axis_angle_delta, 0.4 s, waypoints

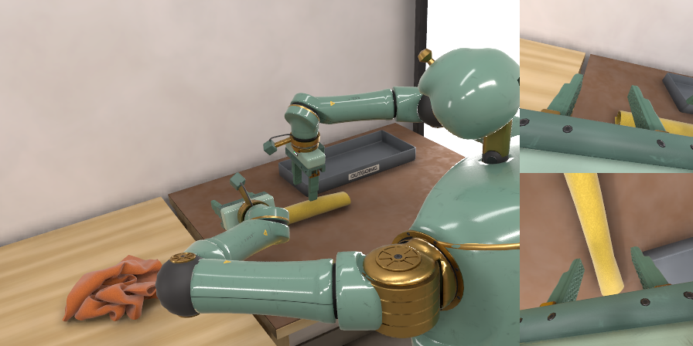R 646 -94 931, 14 -5 -99, 96 -25 14, 65. L 662 117 982, 95 -25 -20, -26 -97 0, 63. Base. Camera -314 771 1653, 71 -54 -46, -64 -76 -10

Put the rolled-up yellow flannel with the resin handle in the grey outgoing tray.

right position: 1.0 2.3 -0.2; rotation: 0.03 -0.99 0.10 0.6
left position: -0.9 2.9 0.4; rotation: 0.92 0.07 0.37 0.1
base: 0.0 0.0 0.0
